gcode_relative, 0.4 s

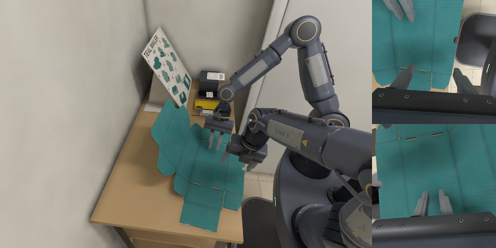R 447 -60 40, 2 49 -87, 100 -1 1, 20. L 350 45 105, 16 -3 -99, -99 -5 -16, 80. Base. Camera 387 474 680, 23 -68 -70, -95 -33 0

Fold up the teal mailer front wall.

T1 G91 G1 X11.5 Y7.4 Z1.5 A-3.1 B0.7 C3.0 S20.1
T2 G91 G1 X-29.1 Y-31.4 Z-42.8 A2.4 B-5.7 C0.1 S79.8
